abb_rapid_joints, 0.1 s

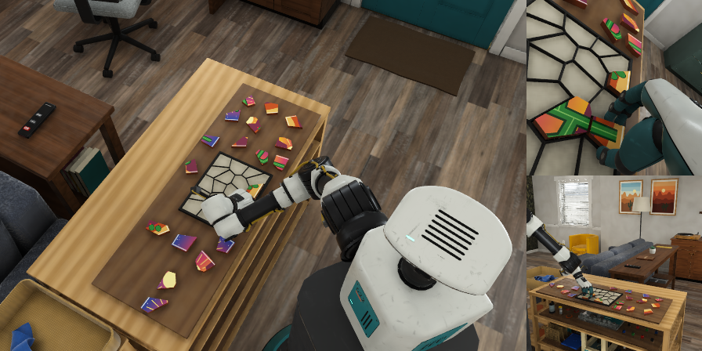R joints -23 42 91 23 -103 150, 134 -550 36, -5 -1 -100, -85 -53 4, 33, tips 15 20 125, 24 66 125, 6 70 125, -10 43 56, -22 42 51. Torso joints 449. Base. Camera 359 170 1428, -21 -50 -84, -93 37 2
MoveAbsJ [-22.6,42.0,91.1,22.7,-103.1,150.2], vmax, fine, tool0;
g_MoveTo 32.8;
Set_thumb [14.9,20.2,124.8];
Set_index [23.8,66.0,125.4];
Set_middle [6.0,70.0,125.2];
Set_ring [-10.4,43.0,55.7];
Set_little [-21.9,41.7,50.7];
Set_torso [449.5];
Set_base [0.0,0.0,0.0];

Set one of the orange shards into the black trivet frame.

MoveAbsJ [-23.2,42.8,92.1,23.6,-103.3,150.9], vmax, fine, tool0;
g_MoveTo 40.8;
Set_thumb [14.9,15.2,124.8];
Set_index [23.8,71.1,125.4];
Set_middle [6.0,75.0,125.2];
Set_ring [-10.6,43.3,55.6];
Set_little [-21.5,41.7,50.7];
Set_base [-0.1,0.0,0.0];
